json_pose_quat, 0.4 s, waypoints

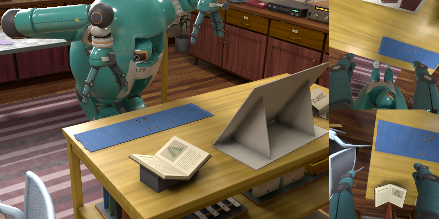R 393 -443 201, 0 0 -100, 0 100 0, 126, tips 0 -75 146, 12 74 147, -12 74 147. L 439 -4 304, 0 0 -100, 0 -100 0, 126, tips 0 75 145, 12 -74 147, -12 -74 147. Base. Camera 1320 -1204 687, -61 68 -41, 74 67 1
{"right": {"position": [0.393, -0.443, 0.201], "rotation": [0.000, 0.000, 1.000, 0.000], "gripper": 0.126, "thumb": [0.000, -0.075, 0.146], "index": [0.012, 0.074, 0.147], "middle": [-0.012, 0.074, 0.147]}, "left": {"position": [0.439, -0.004, 0.304], "rotation": [0.000, 1.000, 0.000, 0.000], "gripper": 0.126, "thumb": [0.000, 0.075, 0.145], "index": [0.012, -0.074, 0.147], "middle": [-0.012, -0.074, 0.147]}, "base": [0.000, 0.000, 0.000]}

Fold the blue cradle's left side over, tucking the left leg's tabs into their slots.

{"left": {"position": [0.439, -0.005, 0.304]}, "base": [-0.028, -0.054, 0.003]}
